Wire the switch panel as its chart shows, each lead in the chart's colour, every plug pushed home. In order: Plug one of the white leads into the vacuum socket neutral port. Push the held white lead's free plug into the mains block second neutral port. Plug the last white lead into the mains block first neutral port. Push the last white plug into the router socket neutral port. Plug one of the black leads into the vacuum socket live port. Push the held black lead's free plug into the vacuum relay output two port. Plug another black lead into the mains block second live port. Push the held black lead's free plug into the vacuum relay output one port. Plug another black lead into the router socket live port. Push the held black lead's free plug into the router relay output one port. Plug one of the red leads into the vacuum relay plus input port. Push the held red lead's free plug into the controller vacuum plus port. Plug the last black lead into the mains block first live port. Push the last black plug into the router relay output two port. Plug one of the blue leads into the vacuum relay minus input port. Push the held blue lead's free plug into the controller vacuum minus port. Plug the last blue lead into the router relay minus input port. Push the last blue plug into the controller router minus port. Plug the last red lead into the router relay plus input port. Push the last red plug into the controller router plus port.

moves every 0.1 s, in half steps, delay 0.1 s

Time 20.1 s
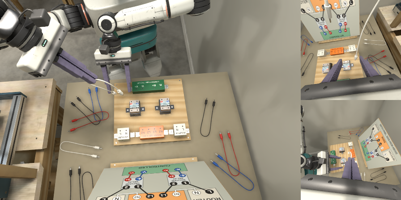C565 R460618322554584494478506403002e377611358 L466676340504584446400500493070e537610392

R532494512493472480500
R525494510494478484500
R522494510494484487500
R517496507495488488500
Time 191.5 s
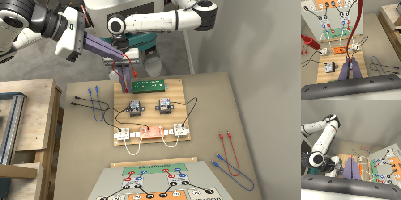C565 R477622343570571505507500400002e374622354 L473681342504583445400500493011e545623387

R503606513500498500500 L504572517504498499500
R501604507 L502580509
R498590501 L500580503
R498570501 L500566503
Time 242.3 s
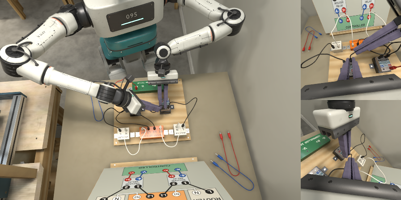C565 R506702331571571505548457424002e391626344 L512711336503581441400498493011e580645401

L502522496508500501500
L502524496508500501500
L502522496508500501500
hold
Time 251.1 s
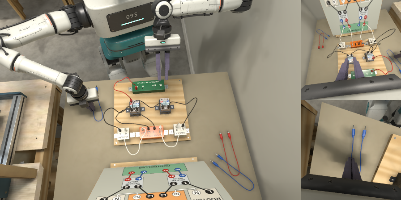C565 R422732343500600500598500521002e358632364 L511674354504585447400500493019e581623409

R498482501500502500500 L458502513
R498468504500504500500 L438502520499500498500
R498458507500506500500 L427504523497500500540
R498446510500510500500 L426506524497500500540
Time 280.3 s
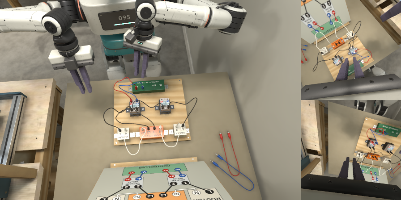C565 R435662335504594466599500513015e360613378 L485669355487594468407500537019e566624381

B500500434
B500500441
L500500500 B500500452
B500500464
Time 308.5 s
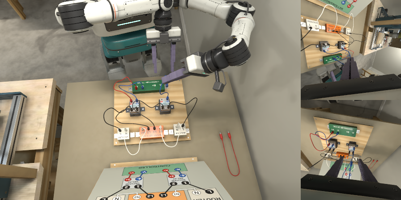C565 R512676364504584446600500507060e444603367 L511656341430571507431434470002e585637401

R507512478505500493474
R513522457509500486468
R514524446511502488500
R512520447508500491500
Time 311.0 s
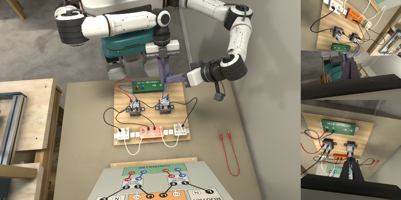C565 R513687359508585448600495507011e443609362 L519671351440573534430474433002e582638398

R487548546497500508500 L523578541543486476500e500520497
R491556532 L513576531528492484500
R496562520500500503500 L506572519513496491500
R498564510 L501568507
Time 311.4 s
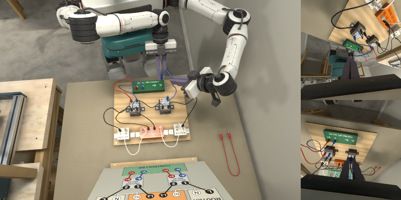C565 R511697366504584446600499507011e449611364 L522686358447571547434500425002e583642397

R498562504e520550483 L500562503
R500554500e513562475 L500554500
R500544500e508550482 L502542499
R500532500e506536489 L500532500
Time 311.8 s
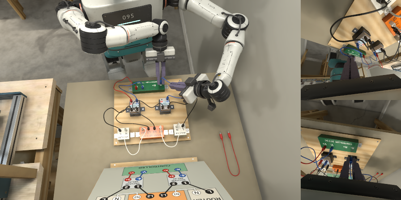C565 R510711367504584446600500507011e454623361 L522699358447571547434500425002e583649398

R501524502e506524495 L500524500
R500520500 L500520500
hold
R500502500 L499502498
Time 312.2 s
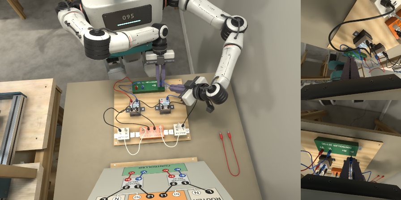C565 R510715367504584446600500507011e455627360 L522703359447571547434500425002e583650398

hold
L500500500
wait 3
R500502500
R500508500501500502500
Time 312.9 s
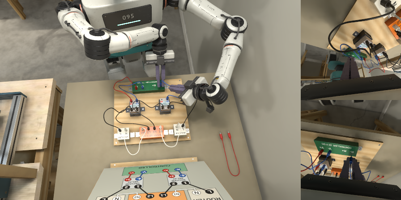C565 R510715367504584446600500507011e455627360 L522703358447571546434500425002e583651398

R500512500
R500512500
R500510500
R500512500
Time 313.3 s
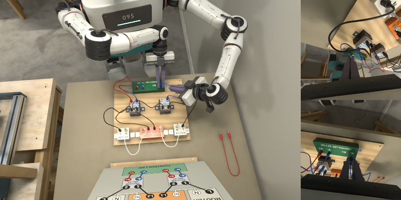C565 R510717367503584447600501507011e455628360 L522703358447571546434500425002e583651398

R500514500
R500516500e499520493
R500516500e495526488
R500518500503500500500e495528488
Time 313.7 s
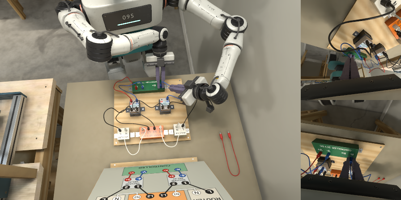C565 R510718367504584446600500507011e455631359 L522703359447571546434500425002e583651398

R500522500e498526491
R500522500
R500520500
R502502499500500500500
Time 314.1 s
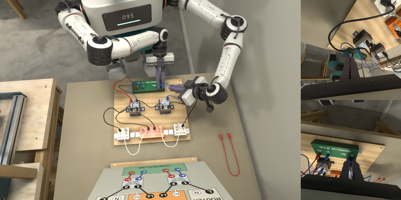C565 R510719367503584446600500507011e455634358 L522703359447571546434500425002e583651398

R500502500503500500500
hold
hold
hold
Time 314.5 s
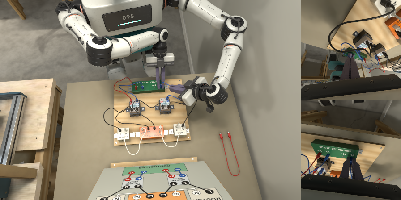C565 R510719367503585447600500507011e455633358 L522703359447571546434500425002e583651398

hold
R500500500500500500510 L500500500500500500513
R500498500500500500508
hold
L504498499
L518486493
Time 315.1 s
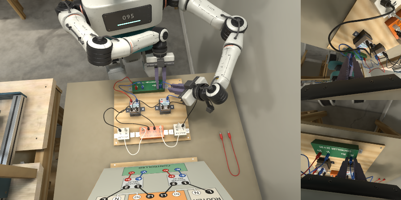C565 R510719367503585447600500507019e455633358 L522703358447571546434500425015e583651398

R500498500 L535472483
R499486508508500501500 L556456470494502500500
R499472517517500501500 L571446457487504498509
R500458521520500501500 L575444440475508493500
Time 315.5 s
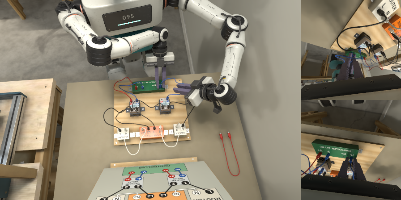C565 R510717368503587450600500507019e453632357 L532696354447572544434497425015e582646397

R500448521518500500500 L575448427461512489500
R499432517514500501500 L570452418453516485500
R498416513508500501500 L564462412447518482500
R499404511506500500500 L562476409445520479500e494460505
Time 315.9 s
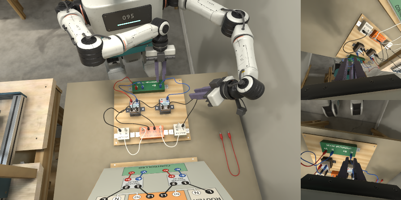C565 R510706372503592460600500507019e449629356 L546686340455585529428485433024e580639395

R501398510506500500500 L562492409443520478500
R501402507 L563516408445522476500
R500414506503500500500e486442520 L562538407448522474500
R500436506503500500500e487446522 L562560409450520472500
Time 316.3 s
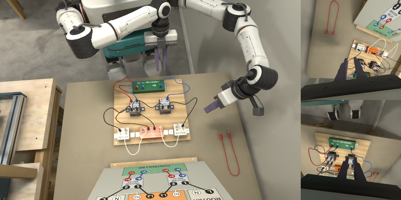C565 R510685374503593464600500507019e445619357 L559684321472596498415474454024e580634396

R500456506 L560574414451520471500
R500478503 L558582418455520470500
L554582419457518469500
L552578423458516470500
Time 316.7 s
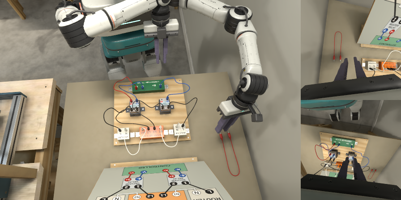C565 R510674375503594465600500507019e443611360 L574700300492593465404483478024e585643399

L546570431462516472500
R502502499501500502500 L536556447472512477500
L524538463480508483500
L511520480489504491500
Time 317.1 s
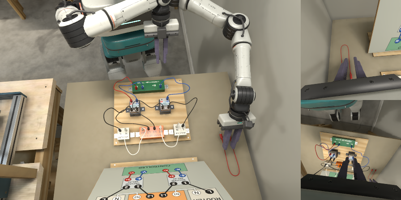C565 R510674375503594466600500507019e443612360 L583713288503584446401496489024e585650400

hold
L499502498497500500500
hold
hold
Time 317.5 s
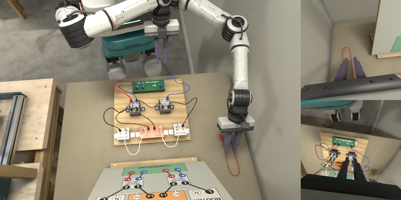C565 R510674375502594466600500507019e443612360 L584715286505581441400500491024e585652400

L502516493503490500497
L504532486508482501500
R499500498 L503544482508476501500
L506544482508476501500
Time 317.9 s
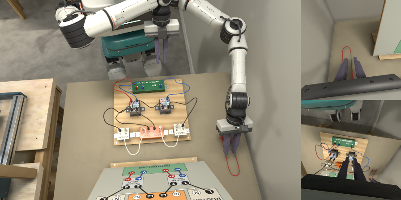C565 R510674375502594466600500507019e443612360 L585720284509583445402499482021e579654394

L504540486506484500496
L502530487502492499500
L503524492
L500518494
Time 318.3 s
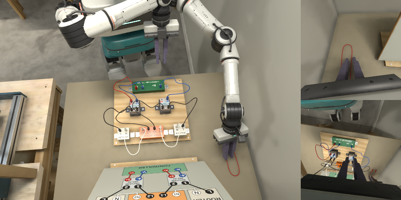C565 R510674375502594466600500507019e443612360 L585728281515585449404500472017e572658389

L500512497
L499508498
hold
R500500500
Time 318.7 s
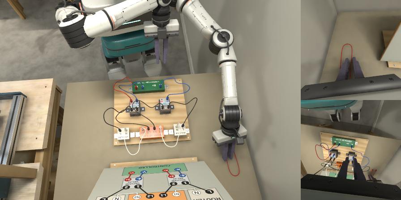C565 R510674375502594466600500507019e443612360 L586730280515585449404500472017e571659388

L500504500500500500497
hold
hold
L503504500500500500497
hold
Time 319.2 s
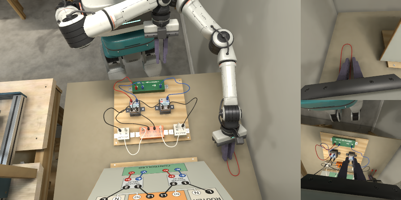C565 R510674375502594466600500507019e443612360 L585730280515585449404500472011e572659388

L503504500500500500497
hold
L503504500502500499497
hold
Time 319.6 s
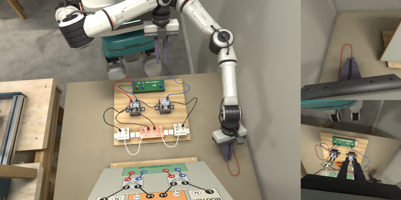C565 R510674375502594466600500507019e443612360 L585730280515584449404500472007e572659388

hold
hold
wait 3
R500504476486500499540 L501494502
R501506452472500498540 L500482503501498502500
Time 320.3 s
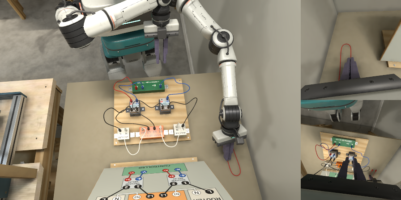C565 R510675373503593462600500507019e443611361 L586730280515585449404501472002e572658388

R499506448469500498540 L498466507500498503500
R500504455473500497540 L498454510498496504500
R501502473485500497526 L499440514498494507500
L496428517499492511500
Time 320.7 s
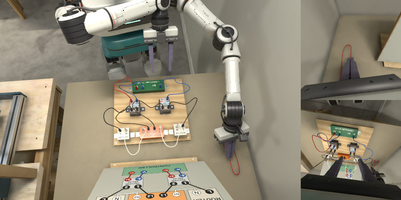C565 R510676364504584446600500507070e443609362 L585720282514585449405497469002e576653391

L497414521499488514500
R500500500 L495404525499486514500
L493390532499484517500
L490380535500482518500e521440530
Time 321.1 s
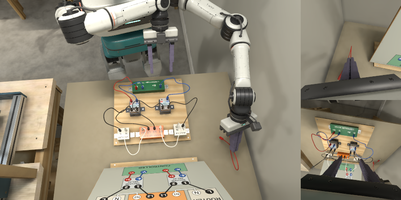C565 R510676364504584446600499507070e443609362 L584703287511585449409488461002e581646396

L486372542500480521500
L481368545500478524500
L476366552501476526500
L472368556502476527500
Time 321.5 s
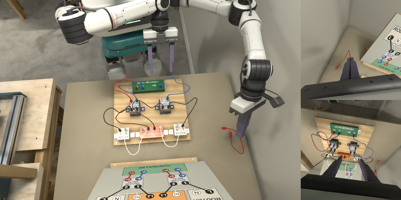C565 R510676364504584446600499507070e443609362 L581675296505586449419473448002e586634403

L463370558502476527500
L457374561504478526500
L447380564505480524500
L439388566508484525500
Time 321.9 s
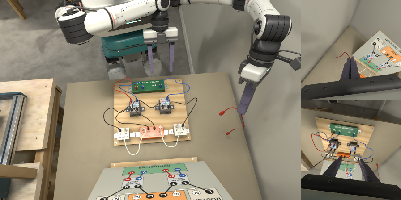C565 R510676364504584446600500507070e443609362 L571643311496587451438459433002e586620410

L430400569512490526500e478448511
L421412568514494528500
L413424568516500528500
L409432566518506530500
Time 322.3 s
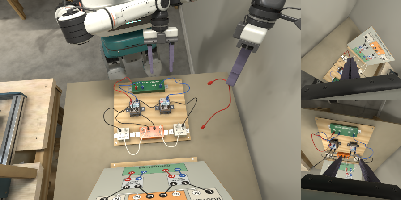C565 R510676364504584446600500507070e443609362 L557626324483589457450454427002e583612412

L405442564519512531500
L402452561519516531500
L404462554518518530500
L410472549516520531500
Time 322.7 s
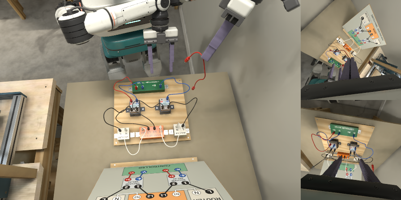C565 R510676364504584446600500507070e443609362 L536614338460587471453454425002e578607410

L420480543514520528500
L431486536512520526500
L440490528510518523500
L449492523507516520500
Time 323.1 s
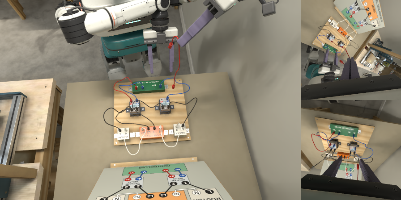C565 R510676364504584446600499507070e443609362 L518609347439578488452451427002e576610406

L459494520504514517500e505510496
L471496515503510513500e506508500
L481496509501506510500
L488498505
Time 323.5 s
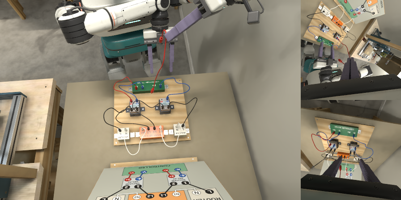C565 R510676364504584446600499507070e443609362 L511608351431572494451447430002e577612405

L494498502500502503500
L498498501501500502500
L500500500
hold
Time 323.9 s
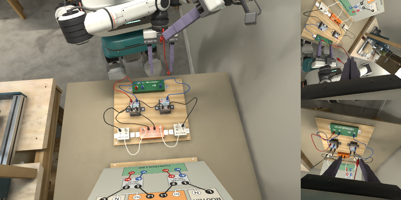C565 R510676364504584446600499507070e443609362 L510608351430571495452447430002e577612405

hold
hold
hold
hold
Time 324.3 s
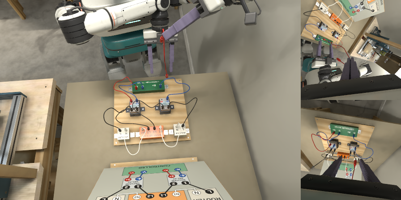C565 R510676364504584446600499507070e443609362 L510608351430571495452447430002e577612405

hold
hold
hold
hold
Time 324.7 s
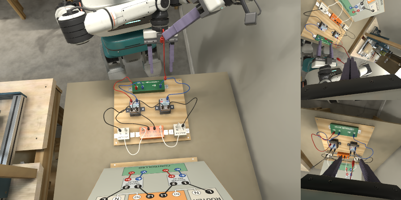C565 R510676364504584446600499507070e443609362 L510608351430571495452447430002e577612405

hold
hold
hold
hold
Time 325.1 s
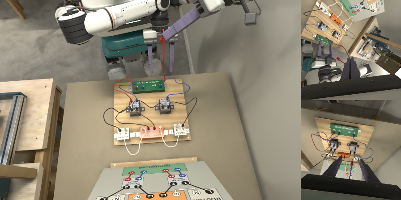C565 R510676364504584446600499507070e443609362 L510608351430571495452447430002e577612405

hold
hold
hold
hold
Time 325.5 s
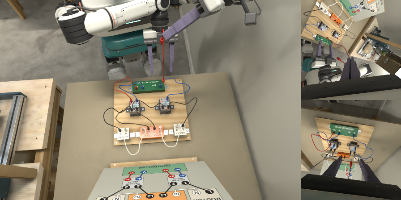C565 R510676364504584446600499507070e443609362 L510608351430571495452447430002e577612405

hold
hold
hold
hold
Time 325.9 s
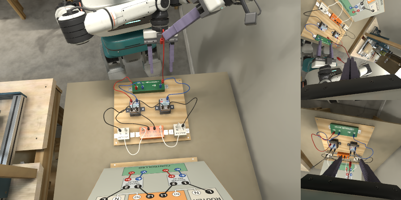C565 R510676364504584446600499507070e443609362 L510608351430571495452447430002e577612405

hold
hold
hold
hold
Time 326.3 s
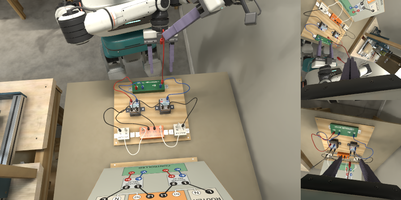C565 R510676364504584446600499507070e443609362 L510608351430571495452447430002e577612405

hold
hold
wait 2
R501506483501500502470
R501510465503502503464
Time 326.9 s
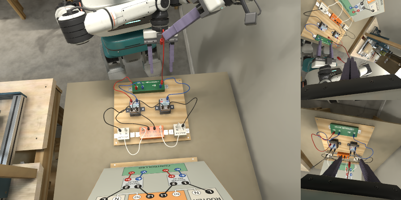C565 R510676363504584446600500507070e443610361 L510608351430571495452447430002e577612405

R502512456503502500500
R503510458503500500500
R501506462
R502504466
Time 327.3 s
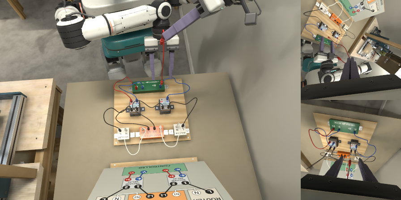C565 R510678354503585448600501507040e440612358 L510608351430571495452447430002e577612405

R501504480
hold
hold
R500498500499500498466
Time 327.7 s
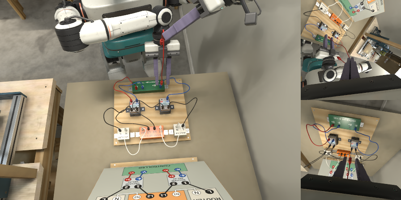C565 R511679351503585448600501507034e440613358 L510608351430571495452447430002e577612405

hold
R500500500500500500500
hold
hold
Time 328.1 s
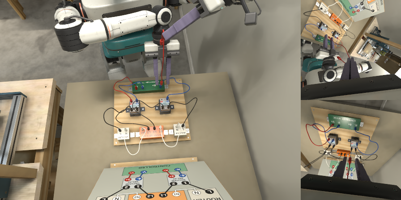C565 R511679351503585447600500507024e439613358 L510608351430571495452447430002e577612405

hold
hold
hold
hold
